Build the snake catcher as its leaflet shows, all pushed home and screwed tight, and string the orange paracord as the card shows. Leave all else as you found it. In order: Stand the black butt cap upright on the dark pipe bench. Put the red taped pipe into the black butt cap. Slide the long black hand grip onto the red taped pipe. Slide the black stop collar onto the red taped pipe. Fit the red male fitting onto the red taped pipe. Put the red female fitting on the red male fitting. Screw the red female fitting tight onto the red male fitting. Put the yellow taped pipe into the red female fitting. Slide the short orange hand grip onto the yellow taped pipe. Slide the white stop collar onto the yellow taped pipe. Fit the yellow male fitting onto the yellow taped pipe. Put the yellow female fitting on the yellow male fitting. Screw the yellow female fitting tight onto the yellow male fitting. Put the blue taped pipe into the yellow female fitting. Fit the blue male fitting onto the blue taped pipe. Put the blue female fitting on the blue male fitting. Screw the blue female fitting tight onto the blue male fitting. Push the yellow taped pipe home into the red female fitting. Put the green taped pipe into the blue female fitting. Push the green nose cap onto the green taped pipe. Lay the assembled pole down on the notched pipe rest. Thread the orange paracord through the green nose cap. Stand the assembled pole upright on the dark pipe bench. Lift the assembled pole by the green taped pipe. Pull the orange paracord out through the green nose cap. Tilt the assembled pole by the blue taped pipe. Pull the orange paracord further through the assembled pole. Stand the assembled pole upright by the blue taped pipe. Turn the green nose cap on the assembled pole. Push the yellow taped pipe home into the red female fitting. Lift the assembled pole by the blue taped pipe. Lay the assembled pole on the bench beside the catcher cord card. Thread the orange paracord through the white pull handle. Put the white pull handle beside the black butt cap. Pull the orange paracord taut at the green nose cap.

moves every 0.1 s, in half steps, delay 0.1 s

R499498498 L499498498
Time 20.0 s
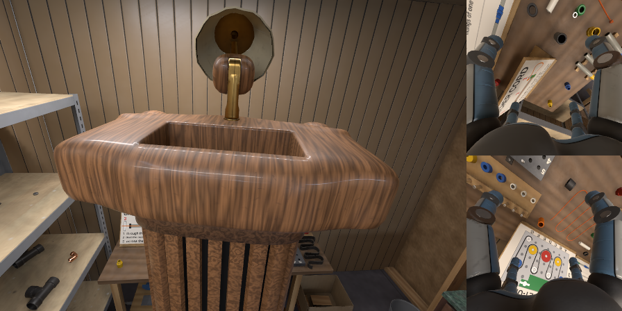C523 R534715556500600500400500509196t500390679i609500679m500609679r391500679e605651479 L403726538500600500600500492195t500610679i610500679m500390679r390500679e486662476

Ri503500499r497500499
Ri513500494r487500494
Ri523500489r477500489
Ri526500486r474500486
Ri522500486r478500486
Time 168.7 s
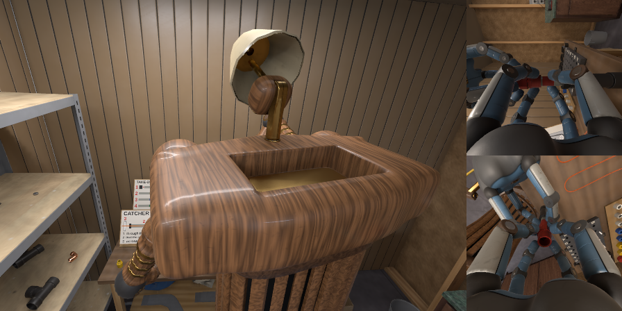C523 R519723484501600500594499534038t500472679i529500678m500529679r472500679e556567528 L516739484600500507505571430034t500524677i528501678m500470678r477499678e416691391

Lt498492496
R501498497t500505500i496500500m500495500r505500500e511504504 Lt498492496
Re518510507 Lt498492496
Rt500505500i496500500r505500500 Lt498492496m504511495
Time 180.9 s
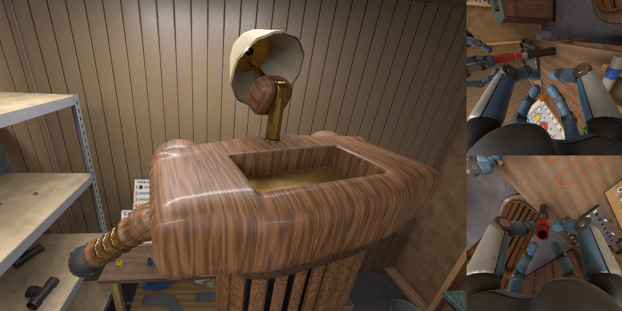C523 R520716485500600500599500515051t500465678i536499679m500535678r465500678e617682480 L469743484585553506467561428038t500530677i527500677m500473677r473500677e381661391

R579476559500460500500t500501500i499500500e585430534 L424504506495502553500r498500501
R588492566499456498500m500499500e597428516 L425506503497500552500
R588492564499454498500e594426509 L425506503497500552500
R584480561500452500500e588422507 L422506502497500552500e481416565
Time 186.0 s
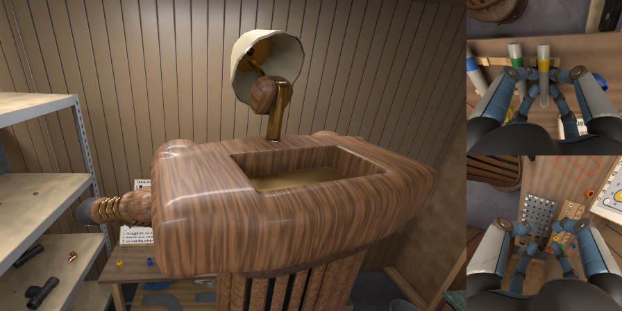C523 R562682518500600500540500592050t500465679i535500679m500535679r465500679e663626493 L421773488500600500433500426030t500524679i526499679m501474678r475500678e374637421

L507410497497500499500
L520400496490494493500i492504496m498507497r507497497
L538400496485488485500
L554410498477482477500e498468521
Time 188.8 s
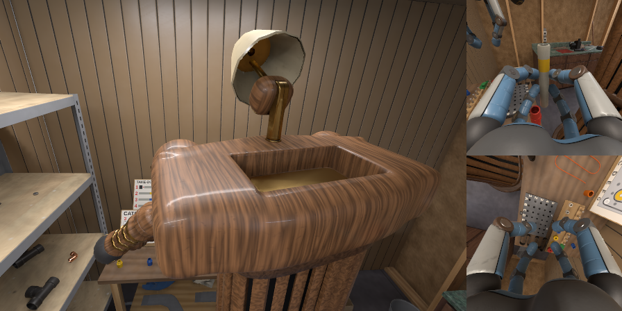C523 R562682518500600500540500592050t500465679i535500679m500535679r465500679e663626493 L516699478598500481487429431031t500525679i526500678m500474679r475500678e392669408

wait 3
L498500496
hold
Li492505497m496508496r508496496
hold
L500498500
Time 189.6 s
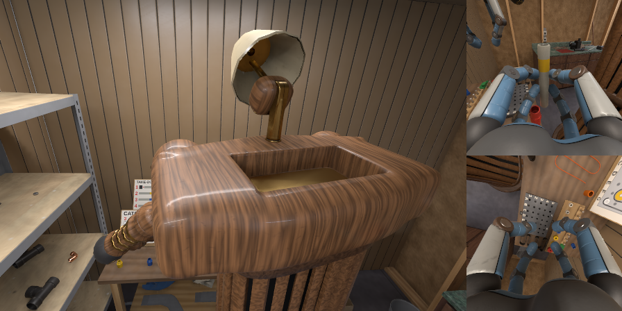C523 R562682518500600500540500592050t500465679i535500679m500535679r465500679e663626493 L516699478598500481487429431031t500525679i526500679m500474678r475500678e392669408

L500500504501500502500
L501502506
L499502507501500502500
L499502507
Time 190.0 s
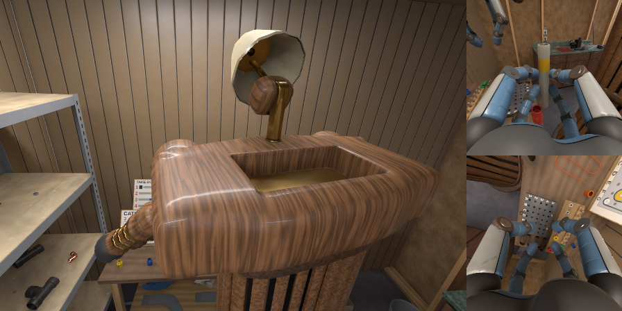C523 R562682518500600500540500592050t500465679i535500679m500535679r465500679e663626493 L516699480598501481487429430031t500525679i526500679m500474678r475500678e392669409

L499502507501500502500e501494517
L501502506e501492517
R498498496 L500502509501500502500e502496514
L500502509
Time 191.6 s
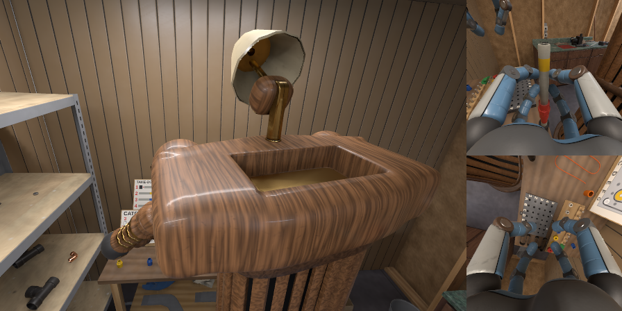C523 R562682518500600500540500592050t500465679i535500679m500535679r465500679e662626493 L517706484598503481489429430031t500525679i526500679m500475678r475500678e395670414

hold
hold
R492510508500496500500i498500499r501500500 Lt500495498i494503497m497505498r505496498
R483526521500490500500i499500500 Lt500498499i498501499m499502499r502499499
R472544536500484500500 Lt500501500i501500500m500499500r499500500
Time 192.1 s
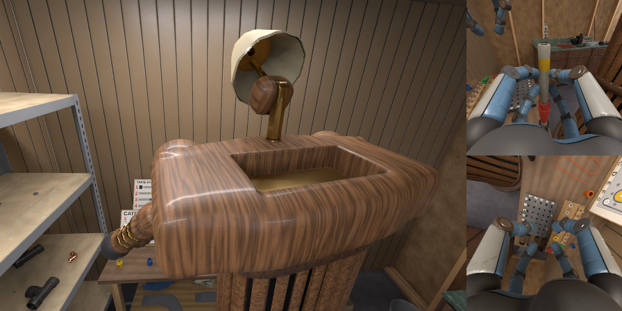C523 R562683519500600500539500592050t500465679i535500679m500535679r465500679e662626494 L517706484598503481489430430031t500525679i526500679m500474678r475500678e395670414

R463556549500480500500 Lt500502500m500499500
R460564557502478499500e455514536 Lt500502500i502501500m500498500r498500500
R458568558503476501500e453510536 L495498498t500503500i502501500m499498500r497499500
R456570559503474501500 L480498500t500507500i506501500m499494500r494499500
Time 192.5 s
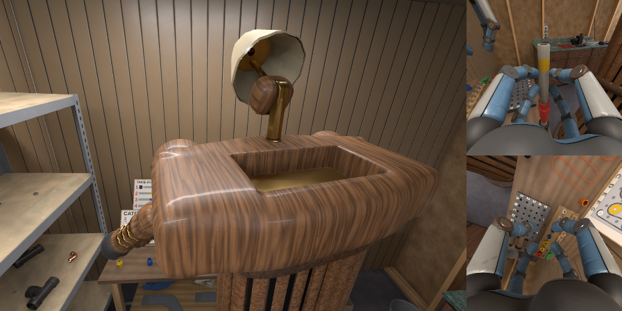C523 R554698532500600499523501597050t500465679i534500679m500535679r466500679e651630502 L516706484598503481489430430035t500527679i528499679m501472679r473500678e395670414

R457570561503474501500 L460496503t500509500i508501500m499492500r492500500e487486499
R456568559503474501500 L433494508t500506500i505500500m500494500r494500500e479478496
R456568559503474501500 L413494510e475478494
R457570561503476501500 L400486507500500500500e474478485
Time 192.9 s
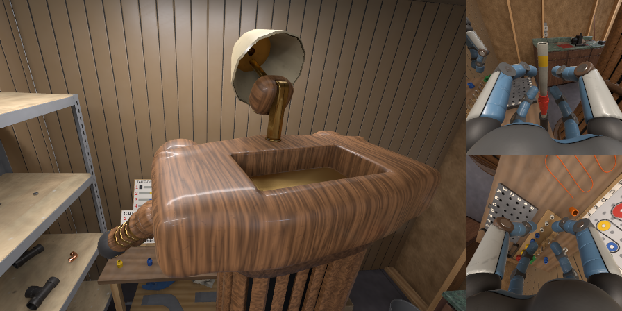C523 R546712544501600499505501600050t500465679i534500679m500535679r466500679e642633508 L508706486598503481489430430050t500535679i535500679m500466678r466500678e392667413

R457570561503476501500 L396478503e483492472
R457568561503474501500 L395472496e484492470
R459570560503474503500 L397468491e476480480
R461572559503476503500 L397466491e470468487
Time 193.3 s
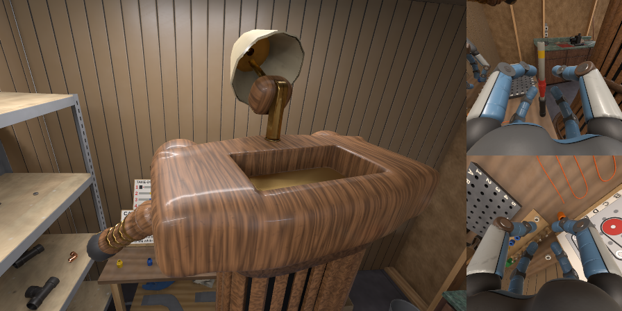C523 R535730560501600499483501599050t500465679i534500679m500535679r466500679e624638516 L482701487598504482490430430051t500535679i535500679m500465679r465500678e385662404

R463574554503478501500 L399466490e472466491
R470578542503484501500 L401462489e473466493
R481580526503488501500 L403462489e473466494
R493566510 L403460489e477468497
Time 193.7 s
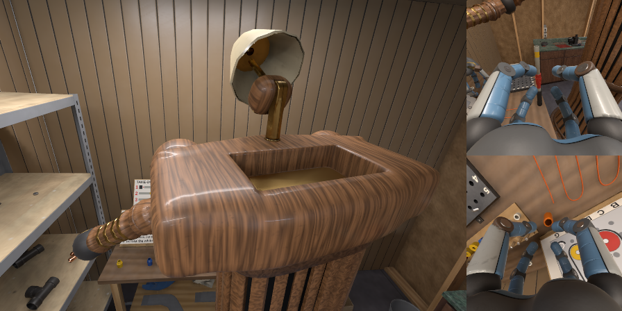C523 R528745570501600499470502595050t500465679i534500679m500535679r466500679e612642518 L462694486598504482490430430051t500535679i535500679m500465679r465500678e379656401

R501544502 L403460489e478466501
R504522498 L407462487e480466504
L414464488e482468508
R502498499503500501500 L435472492
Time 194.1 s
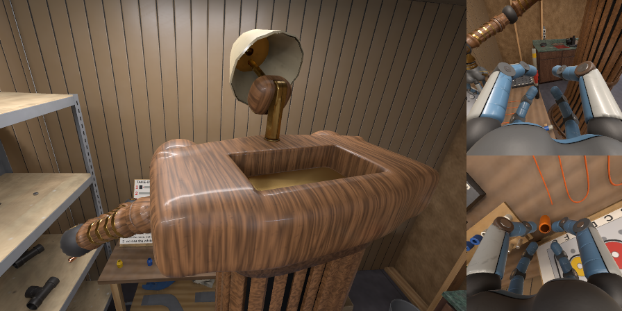C523 R527756572500600499467501595050t500465679i534500679m500535679r466500679e607646517 L440686484598504482490430430051t500535679i535500679m500465679r465500678e374649397

L458482495
L481490497
hold
hold
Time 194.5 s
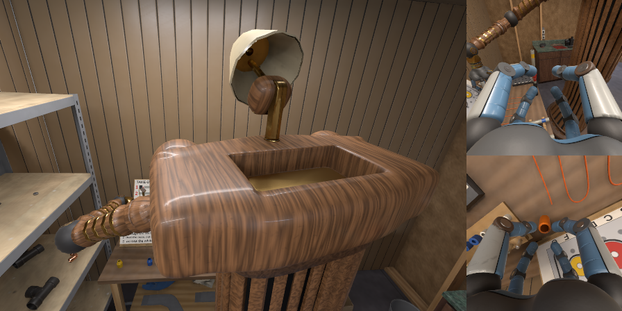C523 R527756572500600500467500595050t500465679i534500679m500535679r466500679e607647517 L428682483598504482489430430051t500535679i535500679m500465679r465500678e371645397

L504498498
R501498497
L504498500
L506498499
hold
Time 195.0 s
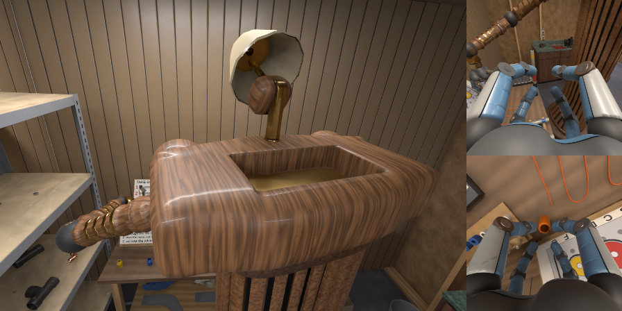C523 R527756572500600500467500595050t500465679i534500679m500535679r466500679e607647517 L429682483598503481489430430051t500535679i535500679m500465679r465500678e372645397

hold
hold
R504506498t500501500i497500499m500498499r502500499
R502514499t500506498i489500496m500491497r510500496
R501526497t500501500i497500499m500498499r503500499
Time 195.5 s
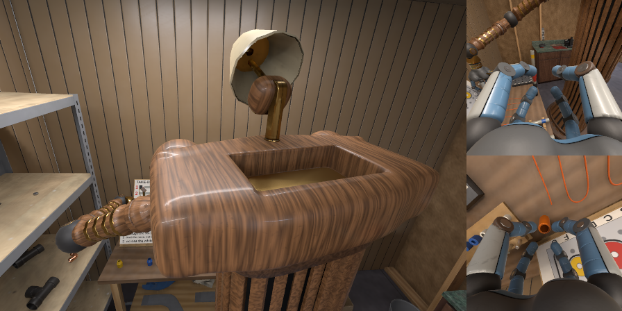C523 R527757572500600500467500595049t500466679i534500679m500534679r466500679e607647517 L429682483598503481489430430051t500535679i535500679m500465679r465500678e372645397

R501536497t500506497i490500496m500491496r510500496
R501540497t500498501i505500502m500503502r496500502
R502536499
R501528497
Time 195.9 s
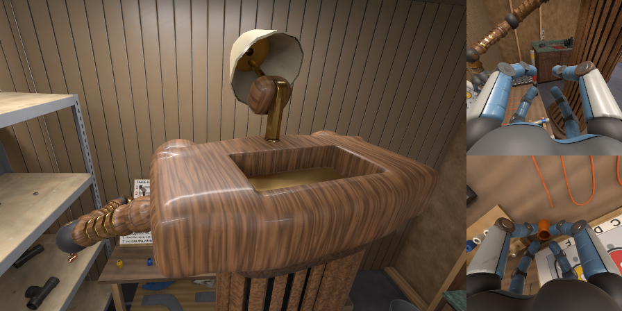C523 R526764572500600500467500595038t500470677i526500676m500527676r474500676e604651515 L429682483598503481489430430051t500535679i535500679m500465679r465500678e372645397

R501518497
R502508499
Rm500501500
hold
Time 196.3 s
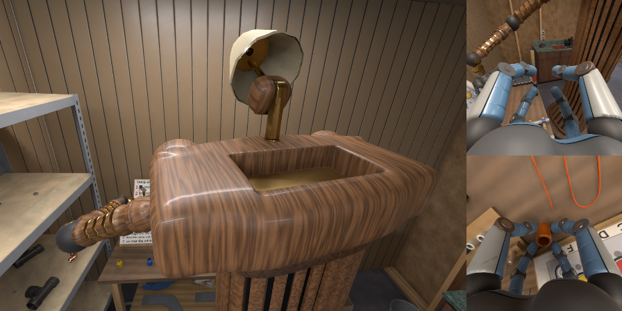C523 R526769572500600500467500595045t500467678i532500679m500532679r468500678e601653514 L429682483598503481489430430051t500535679i535500679m500465679r465500678e372645397

hold
R504498498
hold
R504496498
hold
R504498498
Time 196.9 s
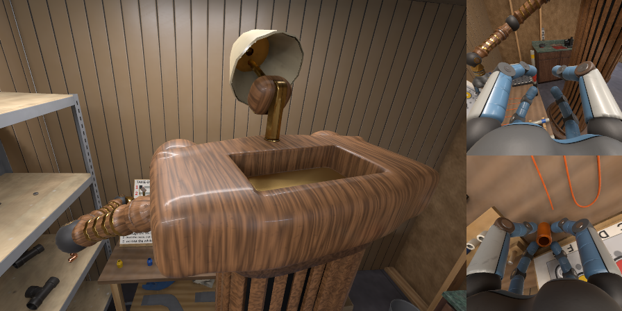C523 R527769572500600500467500595046t500467679i532500679m500533679r468500678e602653514 L429682483598503481489430430051t500535679i535500679m500465679r465500678e372645397

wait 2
Rt500502500i497500500m500497500r502500500
Rt500504500i495500500m500495500r504500500
Rt500504500
Rt500504500i495500500m500495500r504500500
Rt500504500i495500500m500495500r504500500
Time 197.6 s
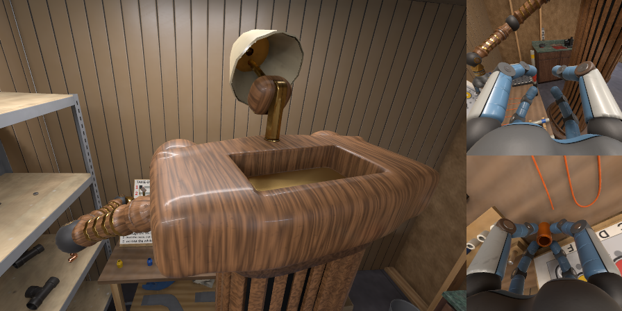C523 R527769572500600500467500595039t500470679i529500679m500529679r471500679e602653514 L429682483598503481489430430051t500535679i535500679m500465679r465500678e372645397

Rt500504500i495500500m500495500r504500500
Rt500504500i495500500m500495500r504500500
R502500499t500504500i494500500m500495500r505500500
Rt500499500i499500500m500498500r502500500e487494506
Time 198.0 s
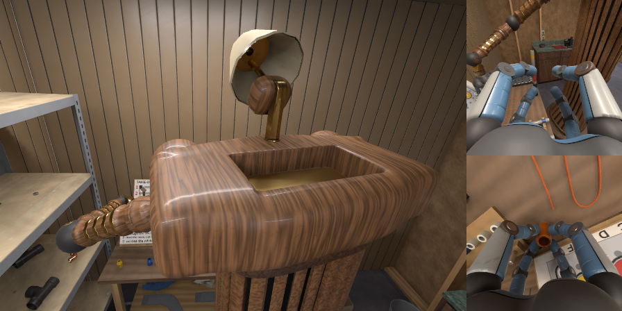C523 R527769572500600500467500595030t500475679i524500679m500524679r475500679e602653514 L429682483598503481489430430051t500535679i535500679m500465679r465500678e372645397

Rt500509495i485500492m500486492r514500493
Rt500519488i471500481m500472481r528500482
Rt500523486i466500477m500467478r533500478
Rt500522487i468501478m500469480r531500479
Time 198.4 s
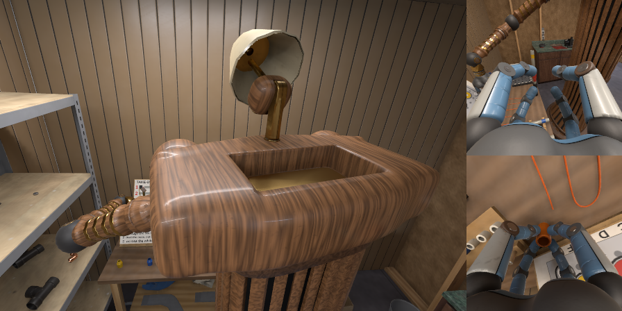C523 R526769572500600500468500595025t500476678i522499679m500521678r477500678e601652515 L429682483598503481489430430051t500535679i535500679m500465679r465500678e372645397

Rt500519489i471501481m499473483r528500483
Rt500517490i473501483m499475485r525499485
hold
hold
hold
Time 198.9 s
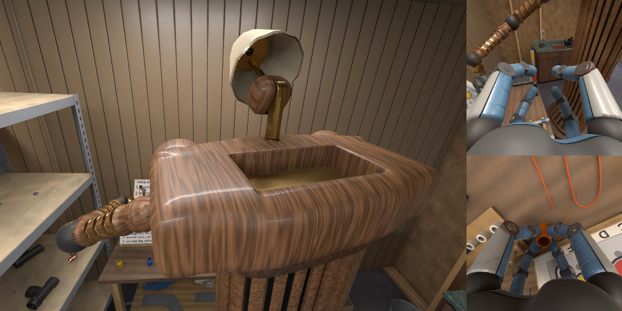C523 R526769572500600500467500595025t500477678i521499678m500521678r477500678e602652515 L429682483598503481489430430051t500535679i535500679m500465679r465500678e372645397

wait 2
R501480497
R501458497
R504432498
R503412497t500520489i470501480m499472482r529499482e525462517
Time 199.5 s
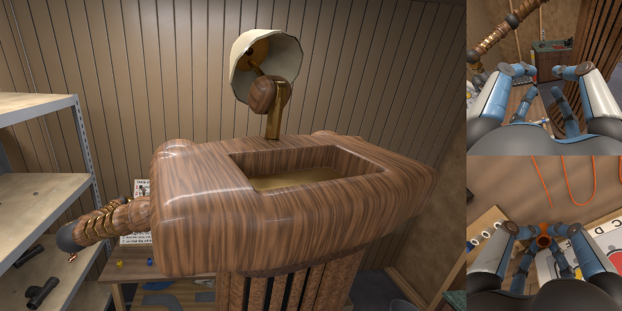C523 R526763572500600500467500595025t500477678i521499678m500521678r477500678e604651515 L429682483598503481489430430051t500535679i535500679m500465679r465500678e372645397

R502400490498496501500t500519490i471501482m499474484r527499484e529454520
R498398477498490501500t500521487i468501478m499470480r531499480e530454517
R496400462498484501500t500524485i465501475m500467477r534499477e530456513
R496404451497480499500t500525485i463501474m500465476r536499476e527456512
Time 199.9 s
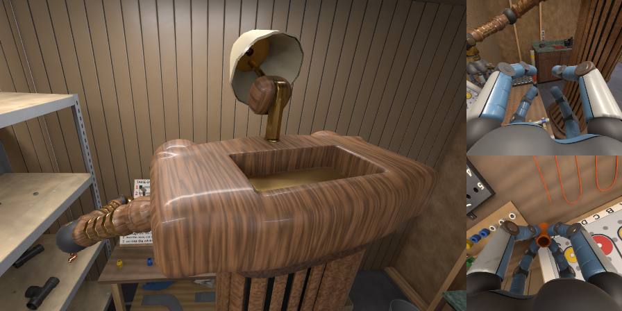C523 R526741569500600501463499593025t500477678i521500678m500521678r477500678e613641518 L429682483598503481489429430051t500535679i535500679m500465679r465500678e372645397

R494410443497478499500t500525485e523458512
R495414439497476499500r536499475e522460510
R495414434497474499500e517460510
R495414434497474499500e513460510
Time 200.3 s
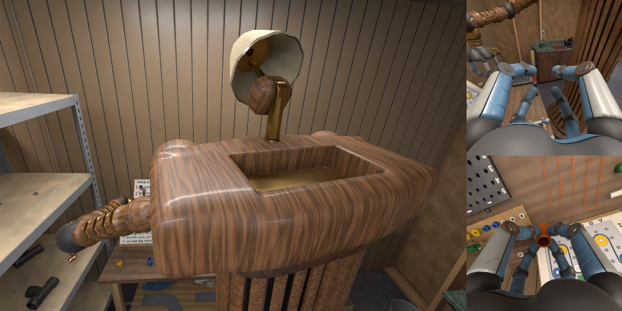C523 R524719555500600501445499583024t500477677i521500678m500521678r477500678e622629520 L429682483598503481489430430051t500535679i535500679m500465679r465500678e372645397

R493414435497474499500e511458510
R493414435498474501500e505458511
R495414434497474499500e505456511
R495414434497474499500e497458512
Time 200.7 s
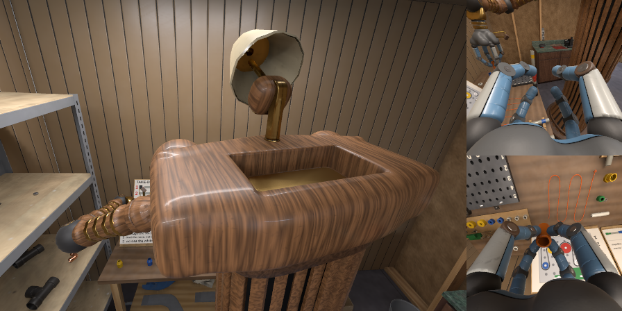C523 R523702542500600501431499573024t500477677i521500678m500521678r477500678e625622522 L429682483598503481489430430051t500535679i535500679m500465679r465500678e372645397

R493414435497474499500e495456513
R494416433497472499500e490458513
R494416433497472499500e490456513
R493418431497474499500e484458514
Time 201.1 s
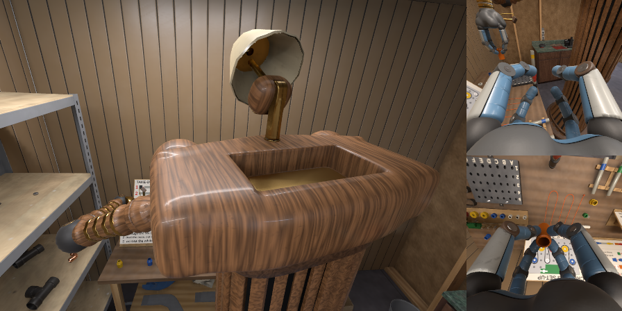C523 R521684528500600501418499557024t500477677i521500678m500521678r477500678e626612524 L429682483598503481489430430051t500535679i535500679m500465679r465500678e372645398

R492426423498472501500e483466512
R491440412498470501500e477472512
R490460404497472499500e465478515
R490478399497472499500
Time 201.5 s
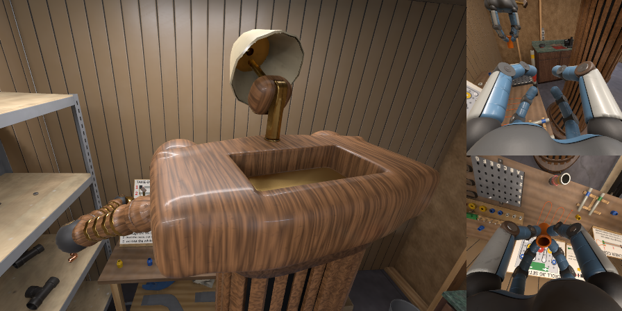C523 R519669511499600501408499538024t500477677i521500678m500521678r477500678e623604526 L429682483598503481489430430051t500535679i535500679m500465679r465500678e372645398

R488496400497474499500
R491508412497478499500
R495518439497486499500
R498522466498492501500t500522487i466500477m499468479r533498478
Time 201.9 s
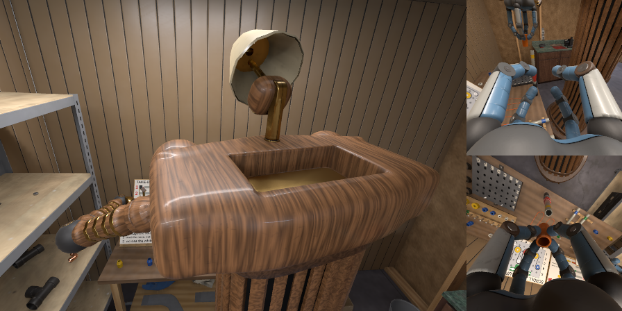C523 R516669491500600501402500521024t500477677i521500678m500521678r477500678e613603530 L429682483598503481489430430051t500535679i535500679m500465679r465500678e372645398

R502514484t500520488i469500480m499472482r530498481
Rt500517491i473501484m499476486r526498485
Ri473501483
Rr526498484
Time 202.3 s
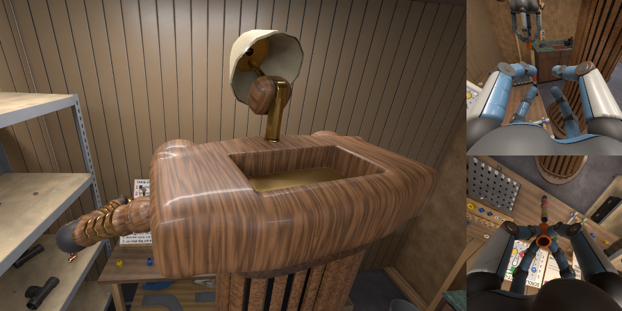C523 R516672488500600500402500519025t500477678i521500678m500521678r477500678e611606530 L429682483598503481489429430051t500535679i535500679m500465679r465500678e372645398

hold
R505502496
R508504492
R509504490
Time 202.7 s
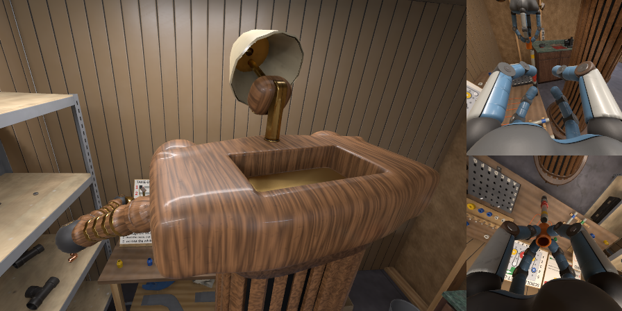C523 R516672488500600500402500519025t500477678i521500678m500521678r477500678e611606530 L429682483598503481489430430051t500535679i535500679m500465679r465500678e372645398

R508504488
R508504488
R509504490
R509504490
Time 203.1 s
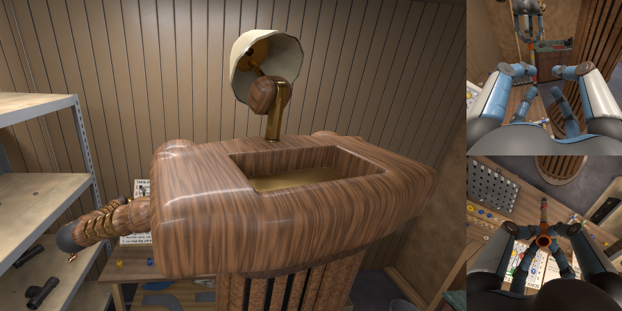C523 R517673486500600500402500519025t500477678i521500678m500521678r477500678e611607530 L429682483598503481489430430051t500535679i535500679m500465679r465500678e372645398

R508506492e502498499
R505508496
R504508498
R504510498
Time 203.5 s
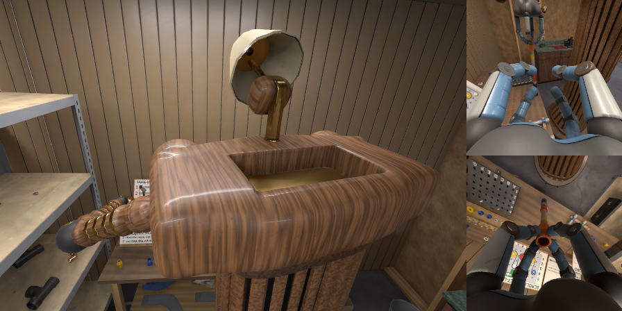C523 R518675485500600500402500519025t500477678i521500678m500521678r477500678e611607530 L429682483598503481489430430051t500535679i535500679m500465679r465500678e372645398

R504510498
R504510498
hold
hold
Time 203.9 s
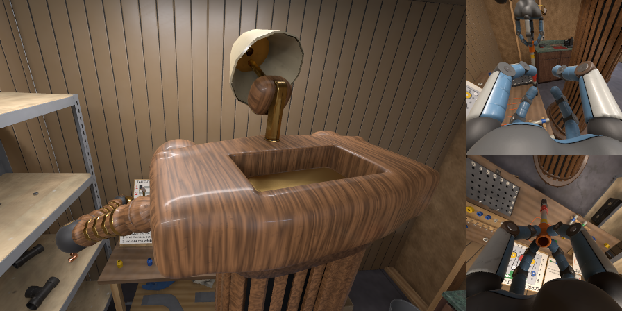C523 R518677485500600500402500519025t500477678i521500678m500521678r477500678e612609529 L429682483598503481489430430051t500535679i535500679m500465679r465500678e372645398

hold
R504512498t500518490i473500483
R504528498
R504546498
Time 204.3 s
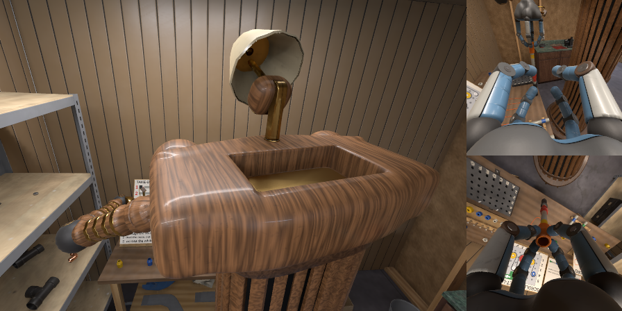C523 R518680485500600500402500519025t500477678i521500678m500521678r477500678e612611529 L429682483598503481489430430051t500535679i535500679m500465679r465500678e372645398

R502560499
R504570498t500520489i471500482m500475485r528499482
R503572497t500522487i468500479m500471482r532499479e502536490
R503570497t500524485i465500475m500468479r535499476e503530492
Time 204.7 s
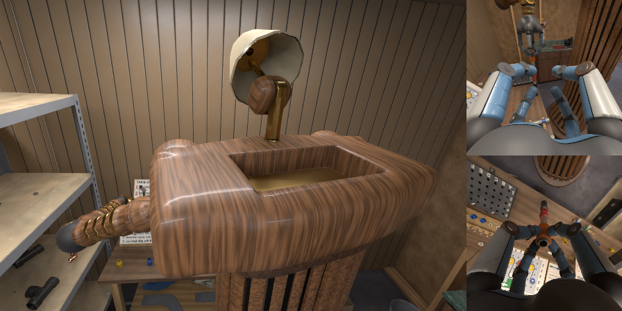C523 R518694485500600500402500519025t500477678i521500678m500521678r477500678e612618527 L429682483598503481489430430051t500535679i535500679m500465679r465500678e372645398

R504564498t500525483i463500473m500466477r536498474
R504548498t500525484
R504532498i463500474r536498475
R504516498
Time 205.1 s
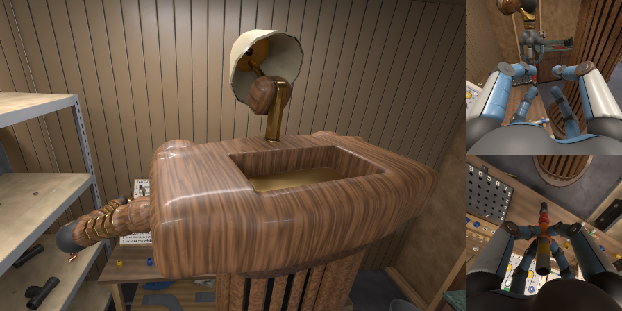C523 R518706484500600500402500519024t500477677i521500678m500521678r478500677e613624525 L429682483598503481489430430051t500535679i535500679m500465679r465500678e372645398

Rt500520488i469500480m500473483r530498481
Rt500518490i471500482m499475485r528498483
Ri473500483m499476486r526498484
R502500499t500517490
R502504499
R502508499t500519489i471500482m500475485r528498483
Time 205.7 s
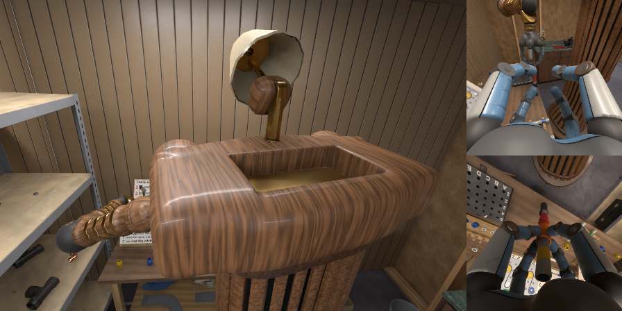C523 R518708485500600500402500519025t500477678i521500678m500521678r477500678e613626525 L429682483598503481489430430051t500535679i535500679m500465679r465500678e372645398

R504512498t500522487i468500478m500471482r531498479
R504516498t500524485i465500475m500468479r535498476
R504520498t500525485i463500474m500466478r536498475
R503522501m500464475r535500476
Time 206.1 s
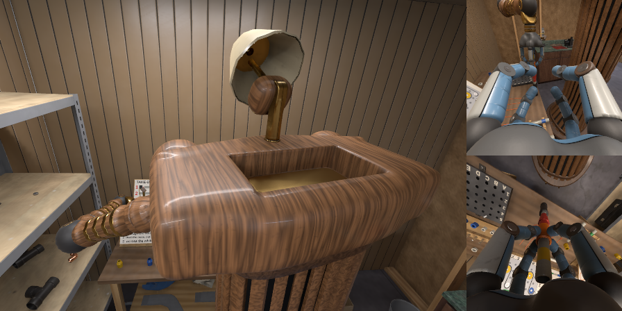C523 R518709484500600500402500519024t500477677i521500678m500521678r477500677e613626525 L429682483598503481489430430051t500535679i535500679m500465679r465500678e372645398

R504526500
R504530500
R503500501
hold
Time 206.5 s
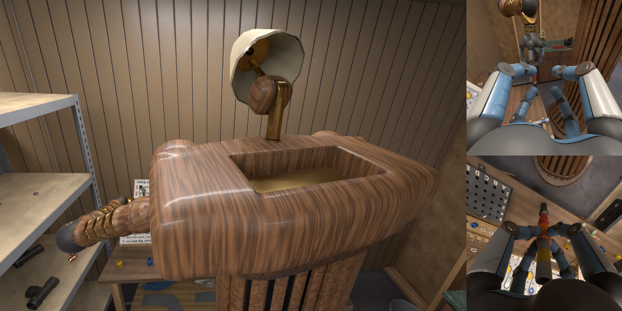C523 R518709484500600500402500519024t500477677i521500678m500521677r477500677e613626524 L429682483598503481489430430051t500535679i535500679m500465679r465500678e372645398

R502504499
hold
hold
hold
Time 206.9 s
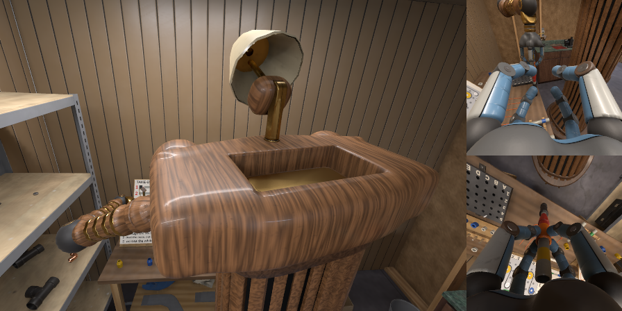C523 R518708485500600500402500519024t500477677i521499678m500521677r477500677e613626525 L429682483598503481489430430051t500535679i535500679m500465679r465500678e372645398

hold
hold
R502500499
hold
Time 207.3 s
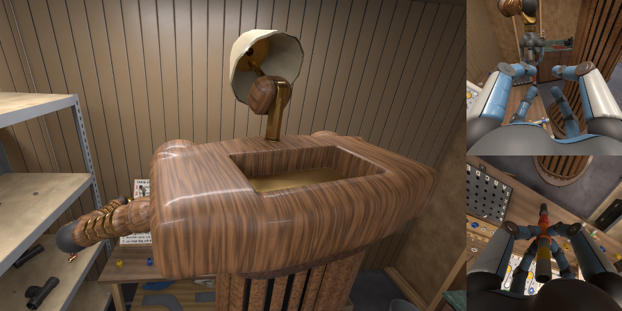C523 R518708485500600500402500519024t500477677i521499678m500521677r477500677e613626525 L429682483598503481489430430051t500535679i535500679m500465679r465500678e372645398

R504500498
hold
hold
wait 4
Rt500514492i478501487m500479488r521500488
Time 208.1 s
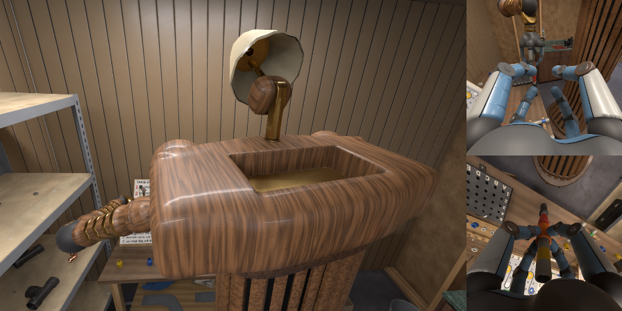C523 R518708485500600500402500519024t500477677i521499678m500521677r477500677e613626525 L429682483598503481489430430051t500535679i535500679m500465679r465500678e372645398

R504502498t500501499i498500499m500498499r502500499
Rt500499500i501500500m500501500r499500500
Rt500499500i501500500m500501500r499500500
Rt500498500i501500500m500501500r499500500
Rt500498500i502500500m500502500r498500500
Rt500491500i511500500m500511500r491500500
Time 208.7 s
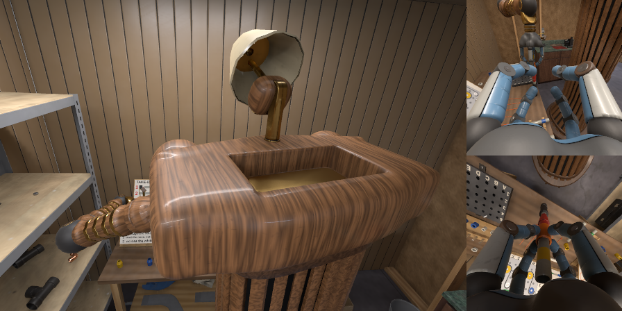C523 R518709485500600500402500519029t500475678i524499679m500523678r475500678e613627524 L429682483598503481489430430051t500535679i535500679m500465679r465500678e372645398

Rt500489500i514500499m500514500r487500500
Rt500492501i511500500m500511501r491500501
hold
Ri501501501
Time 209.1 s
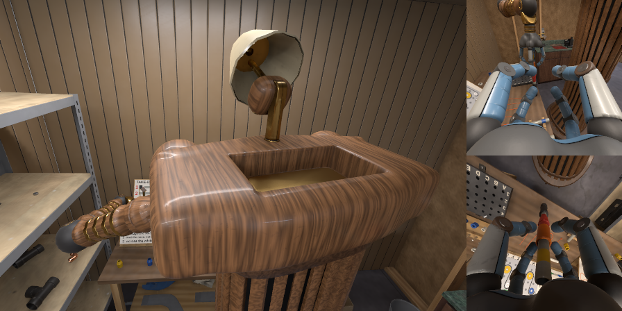C523 R518709485500600500402500519051t500464678i535499678m500535678r465500678e613627524 L429682483598503481489430430051t500535679i535500679m500465679r465500678e372645398

hold
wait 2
R504490498
R504474498
R503452497
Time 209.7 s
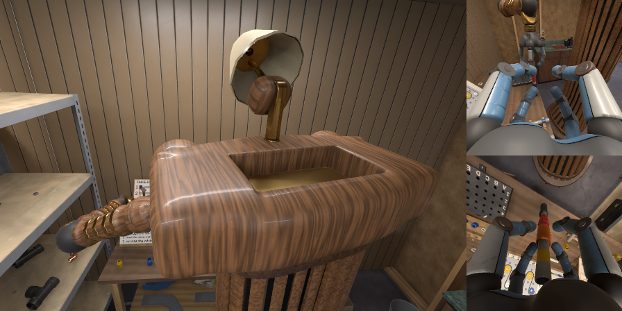C523 R518707485500600500402500519053t500464679i536500679m500536679r464500679e613625525 L429682483598503481489430430051t500535679i535500679m500465679r465500678e372645398

R503426497
R505408502
R508402508e504442514
R516410526500504500500e523440507
